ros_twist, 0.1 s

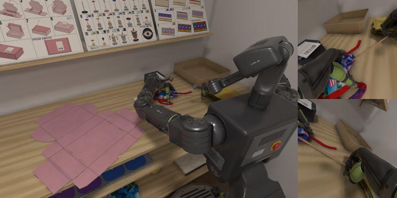R 498 -209 794, 25 -15 -96, 83 -47 29, 0, tips 18 37 107, 19 52 108, 6 45 63, -10 43 56, -22 42 51. L 604 -33 765, -27 -33 -91, -71 71 -5, 96, tips 16 10 124, 22 -116 120, 8 -109 126, -16 -134 108, -36 -120 89. Base. Camera -291 546 1466, 75 -34 -57, -40 -91 2

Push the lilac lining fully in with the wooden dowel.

right_twist: {linear: {x: -0.004, y: -0.004, z: 0.002}, angular: {x: 0.00, y: 0.00, z: 0.00}}
right_gripper: {position: 0.000}
right_thumb: {thumb_x: 0.000, thumb_y: 0.000, thumb_z: 0.000}
right_index: {index_x: 0.000, index_y: 0.000, index_z: 0.000}
right_middle: {middle_x: 0.000, middle_y: 0.000, middle_z: 0.000}
right_ring: {ring_x: 0.000, ring_y: 0.000, ring_z: 0.000}
right_little: {little_x: 0.000, little_y: 0.000, little_z: 0.000}
left_twist: {linear: {x: -0.003, y: -0.004, z: 0.003}, angular: {x: 0.00, y: 0.00, z: 0.00}}
left_gripper: {position: 0.096}
left_thumb: {thumb_x: 0.000, thumb_y: 0.000, thumb_z: 0.000}
left_index: {index_x: 0.000, index_y: 0.000, index_z: 0.000}
left_middle: {middle_x: -0.017, middle_y: -0.009, middle_z: -0.018}
left_ring: {ring_x: 0.000, ring_y: 0.000, ring_z: 0.000}
left_little: {little_x: 0.000, little_y: 0.000, little_z: 0.000}
cmd_vel: {linear: {x: 0.000, y: 0.000}, angular: {z: 0.00}}
